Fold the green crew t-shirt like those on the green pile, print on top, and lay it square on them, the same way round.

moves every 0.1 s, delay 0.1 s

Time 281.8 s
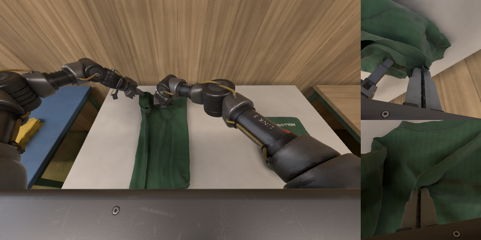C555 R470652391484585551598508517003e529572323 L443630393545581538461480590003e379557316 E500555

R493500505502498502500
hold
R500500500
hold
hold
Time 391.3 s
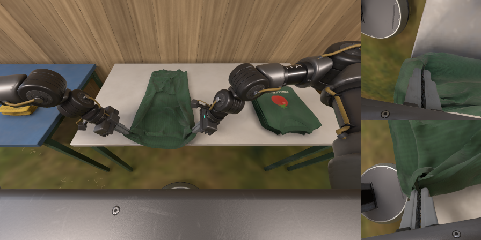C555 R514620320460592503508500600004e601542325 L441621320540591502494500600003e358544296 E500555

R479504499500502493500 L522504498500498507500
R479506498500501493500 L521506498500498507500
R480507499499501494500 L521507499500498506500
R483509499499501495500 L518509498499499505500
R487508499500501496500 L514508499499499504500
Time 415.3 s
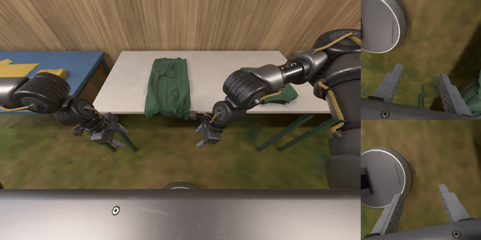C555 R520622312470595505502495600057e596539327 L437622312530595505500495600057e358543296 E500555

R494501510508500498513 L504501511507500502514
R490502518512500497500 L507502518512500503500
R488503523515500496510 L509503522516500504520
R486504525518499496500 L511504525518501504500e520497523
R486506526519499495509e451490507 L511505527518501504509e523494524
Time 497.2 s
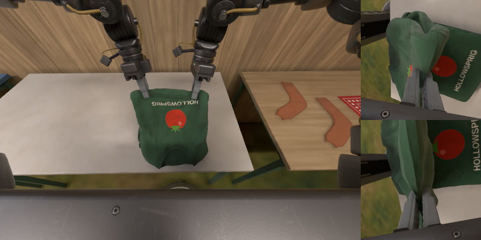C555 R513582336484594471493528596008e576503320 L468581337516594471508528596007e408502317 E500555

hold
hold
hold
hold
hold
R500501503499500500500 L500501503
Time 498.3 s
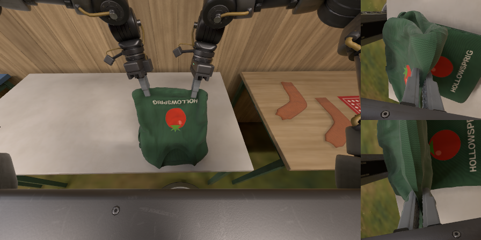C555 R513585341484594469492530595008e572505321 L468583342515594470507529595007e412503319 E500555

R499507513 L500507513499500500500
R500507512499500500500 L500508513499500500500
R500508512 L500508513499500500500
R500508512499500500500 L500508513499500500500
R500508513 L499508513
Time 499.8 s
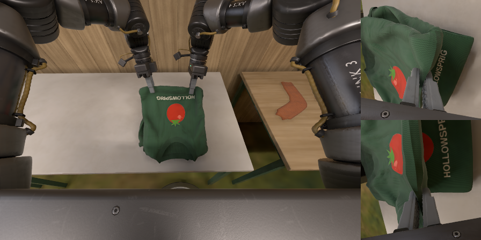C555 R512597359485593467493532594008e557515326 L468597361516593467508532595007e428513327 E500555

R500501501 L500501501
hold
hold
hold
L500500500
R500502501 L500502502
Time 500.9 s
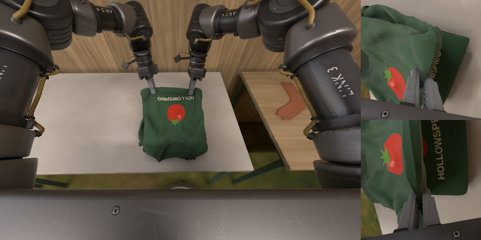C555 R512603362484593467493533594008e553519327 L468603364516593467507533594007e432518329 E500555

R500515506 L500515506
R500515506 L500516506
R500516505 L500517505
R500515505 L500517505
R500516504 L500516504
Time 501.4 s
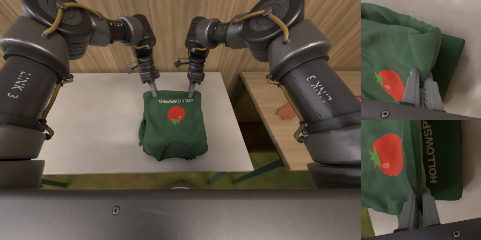C555 R513611366484593466493534594008e550526329 L468612368516593466508534594007e436525331 E500555

R500516504 L500516504
R500517503 L500516503
R500517503 L500517503
R500517503 L500517503
R500516502 L500517502
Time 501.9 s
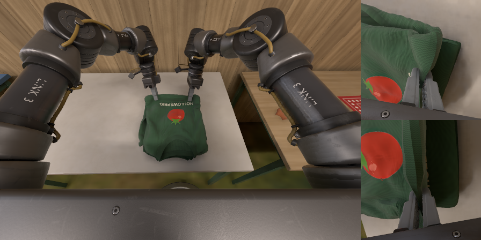C555 R512619367484593466493534594008e547533330 L468619369516593466508533594007e438531332 E500555

R500514501 L500514501
R500510501 L500510501
R500505501
hold
hold
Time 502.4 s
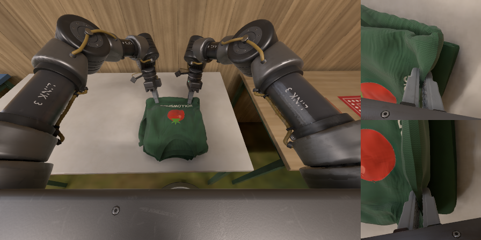C555 R512624368484593466493533594008e546537330 L468623370516593466508533594007e439535333 E500555

R500500499
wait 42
R500500500500500500511 L500500500500500500511
hold
hold
R500499500
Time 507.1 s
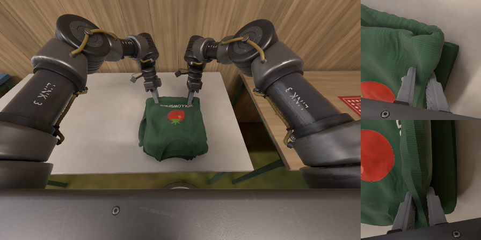C555 R512624368484593466493533594019e547537330 L468623370516593466508533594018e438535333 E500555

L500499499
hold
hold
hold
hold
hold
hold
hold
hold
hold
hold
hold
L500500500
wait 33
R500500500500500500517 L500500500500500500518
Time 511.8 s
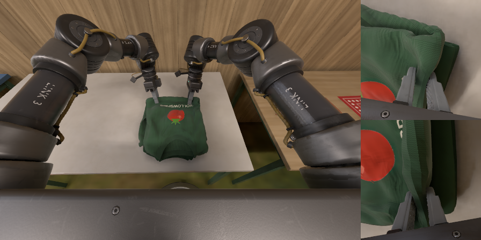C555 R512623368484593466493533594019e546536330 L468623370516593466508533594018e438535333 E500555

L500499500
R500499499
hold
hold
L500499500
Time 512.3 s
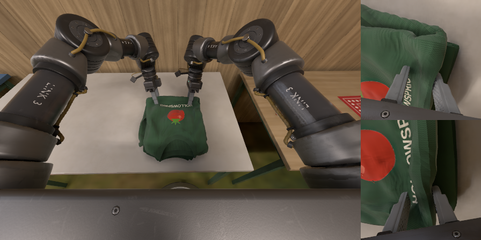C555 R512623368484593466493533594036e547536330 L468623370516593466508533594036e438535333 E500555

R500499500
L500499500
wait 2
R500500501
R500500504 L500499503501500500500
R500500507502500500500 L500499507502500500500
R500499511504500500500 L500499512503500500500
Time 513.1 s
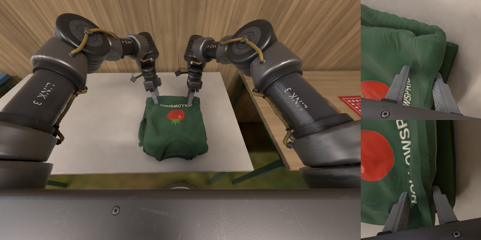C555 R513623369485593467493533594036e546537330 L468623371516593467507532594036e439535333 E500555

R500498515505500501500 L500500515505500500500
R500498517506500500500 L500499517506500500500
R499499517507500500500 L500498517507500500500
R499498514507500500500 L500498514507500500500
R500498510505500500500 L500498510505500500500
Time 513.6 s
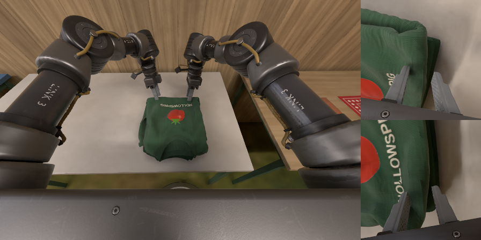C555 R512622377484596476493523597036e545537330 L468622379516596476507523597036e440535333 E500555

R501498505503500500500 L500499505503500500500
R500500502 L501499502
hold
hold
hold
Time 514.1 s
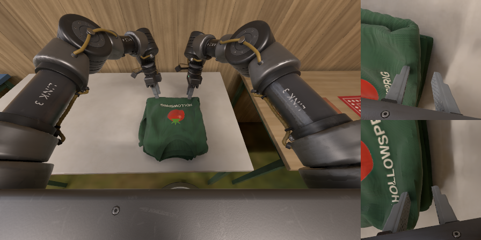C555 R512622378484596479493520598036e545537330 L468622380516596479507520598036e440535333 E500555

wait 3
R500494502501500500500 L499495500501500500500
R501488504502500500500 L499489500502500500500
R503480505504500500500 L497480500504500500500
R504475503505500500500 L495475498505500500500e480482497
R507473500505500500500 L492473496505500500500e475479495
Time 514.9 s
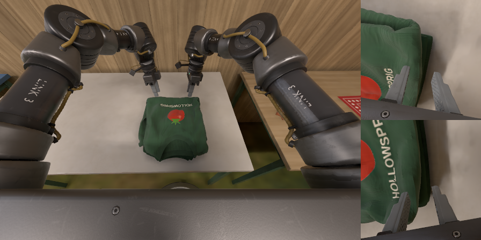C555 R513615380484597483493516598036e548531330 L467615380516597483507515599036e435529332 E500555

R508474496504500500500 L490474493504500500500
R511476492504500500500 L488476491504500500500
R511478490503500500500 L488478489503500500500
R510483489503500500500e525477495 L489483490503500500500
R507488491 L492488492
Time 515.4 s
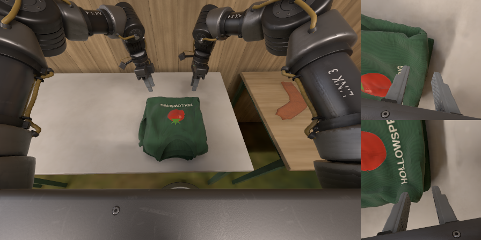C555 R518604376484598490493509599036e560519328 L462604376516598490508509599036e421519328 E500555

R504493494 L495494496
hold
hold
L500500500
hold
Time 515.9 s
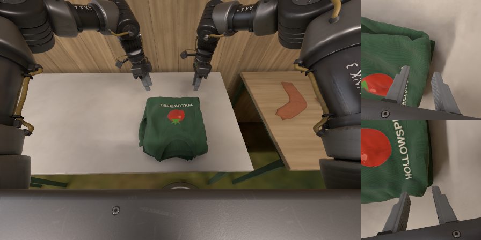C555 R519603375484598490493509599036e563516327 L461602375516598490508508599036e419518327 E500555

R498502498500500500497 L498500497
R495505496 L497500494
R491510493500500500492 L494500489501500500504
R487515490 L492500483
R486520487500500500493 L489501480501500500504
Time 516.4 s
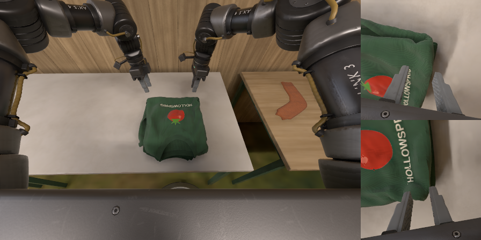C555 R516606372484598490493509599028e562518328 L458603371516598491508507599040e413517326 E500555

R488523488 L489501479
R493525491 L489501479500500500504
R497526493 L490502479
R500524496 L491503480500500500503
R502519497 L491503480
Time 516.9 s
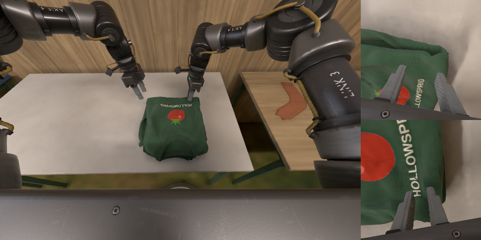C555 R512618368485598490493509599021e563526330 L453604361516598492507507599050e401517322 E500555

R503513499500500500497 L490503479501500500503
R505506499 L490504479
R509501500 L491505478501500500503
R512500500 L491505479
R515500500 L492505479500500500504e485499491
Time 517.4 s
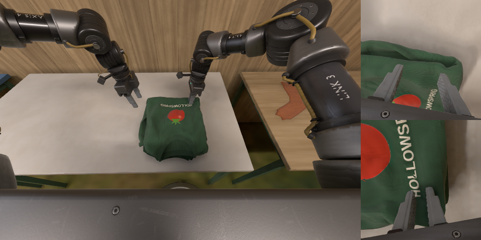C555 R516622368485598490493509599018e566528330 L448606350516599494507505600056e391518318 E500555

R516501500 L492505479
R516501500 L492506479500500500500
R515501500 L492506480501500500500
R515501500e512496498 L493508480501500500500
R515502500 L493510480501500500500
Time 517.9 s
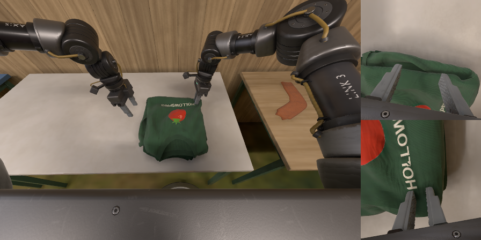C555 R523622368484598490493509599018e572527330 L444609340516599495507504600060e383519314 E500555

R515502500 L494512481501500500500
R515503500 L494513482502500500500
R514500500 L494514483
R513496500 L495515483501500500500
R511491499 L495516484501500500500
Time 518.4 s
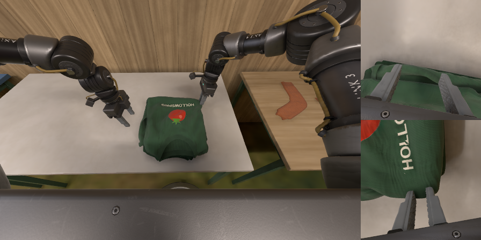C555 R531623368484598490493509599018e577526329 L441615331516599498507501600060e378523311 E500555

R509488499 L496516484
R506488499 L496514486501500500500
R503490499 L497511489
R501494499500500500500 L498508493
hold
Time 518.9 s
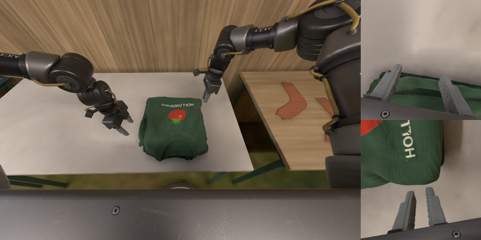C555 R533618367484598491493509599018e580523328 L439622325516599499507500600060e375528310 E500555

hold
hold
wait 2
R503499491501500500507 L500500500501500500503
R505499481501500500521 L500500499501500500506
R509500468502500500500e528491491 L501500498500500500500
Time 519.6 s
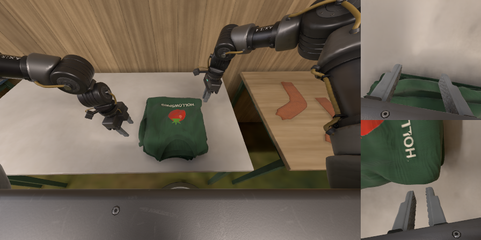C555 R534617365484598491493508599018e584522326 L439622325516599500507499600066e375528310 E500555

R510501459503500500532e531490489 L501501497500500500504
R510502454503500500500 L501502498
R508502453503500501519 L501503497500500500504
R507504453503500500500 L501504497
R505505454503500500510 L501505497
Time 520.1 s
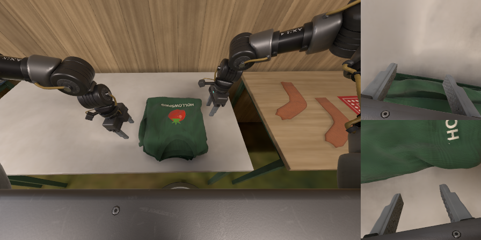C555 R538618345484599496493502600069e598519321 L440623324516599500507499600074e375529311 E500555

R503508454e511500496 L502506498e505500503
R501512455501499500500e505503499 L503508497e505501505
R499519459e498511504 L505510497e506506506
R497526463e494520509 L505513497500500500503
R496525472e492520509 L505512499
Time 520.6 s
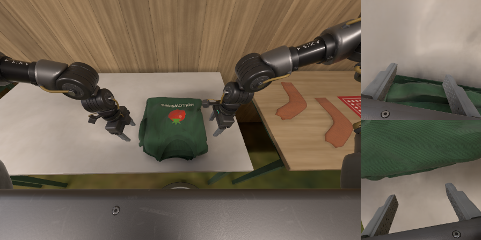C555 R538625323484599500493499600077e600523322 L441627323516599500507499600074e377532313 E500555

R496519480e492516508 L505510499
R496511489e494509505 L505506499
R496504495 L506501499
R495501500 L508500499
R493499501 L510499500
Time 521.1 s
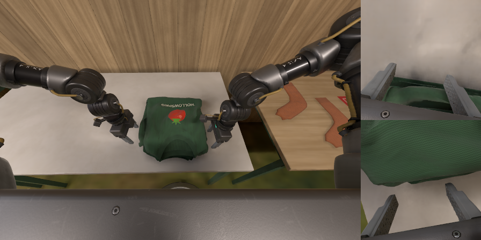C555 R536632315484599499493500600077e597527324 L444631322516599500507499600077e380533316 E500555

R493500500 L511500500
R493500499 L512500500
R493500500 L512500500
R492500500 L512499500
R492500500 L512499500
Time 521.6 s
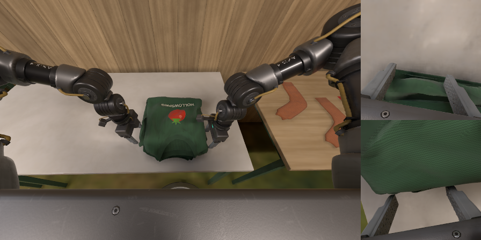C555 R533631316485599499493500600077e593528326 L449631322516599500507499600077e385533319 E500555

R492500499 L511499500500500500497
R493499500 L511500500
R493499500 L511500500
R494499500 L510500500
R496500500 L507500500
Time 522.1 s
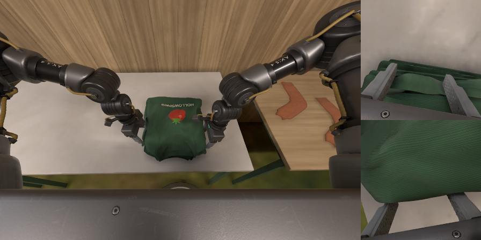C555 R529631316485599499493500600077e589528327 L455631322516599500507499600074e391533322 E500555

R498500500 L504500500
hold
L501499500500500500503
hold
L500500500
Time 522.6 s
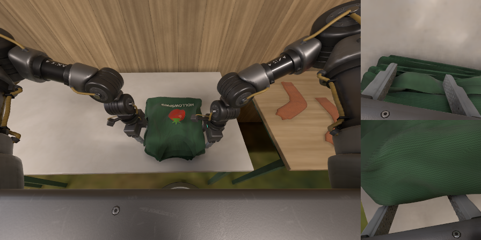C555 R528631316485599499493500600077e589528327 L457630322516599500507499600077e392533323 E500555

L500500500500500500497
hold
hold
L500500500500500500509
hold
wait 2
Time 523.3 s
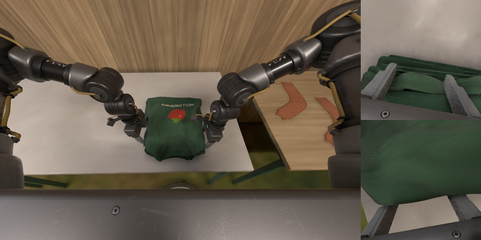C555 R528631316484599499493500600077e589528327 L457630322516599500507499600076e392533323 E500555

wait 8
R501500500 L499500500
R506500500 L494500499
R513500500 L487499500
R520499502 L478498502e480497488
R523497507 L473498505e474496484
R519496516 L474497514e478496485
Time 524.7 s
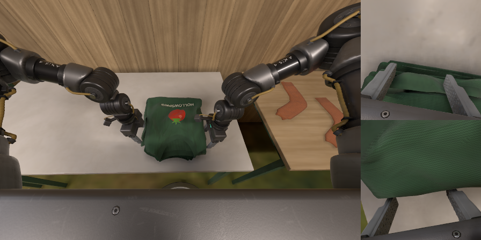C555 R534632316484599499493500600077e596528324 L450630323516599499507499600076e384533318 E500555

R513496525 L480497522
R507496532e507494496 L488497528
R503497534 L493499529
R501498534 L497499529
R500499533 L498500527
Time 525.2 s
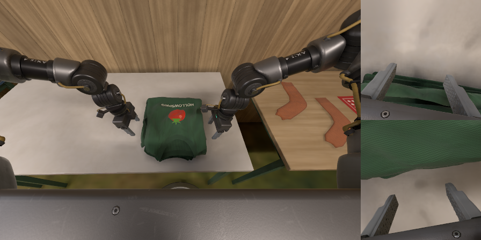C555 R539630330484599499493500600077e600526322 L443629334516599499507500600076e381532316 E500555

R500499534 L499500527
R499499533 L500500527
R499499533e490500504 L500500527
R499500532e489500504 L499500527
R500500527e491500503 L499500522
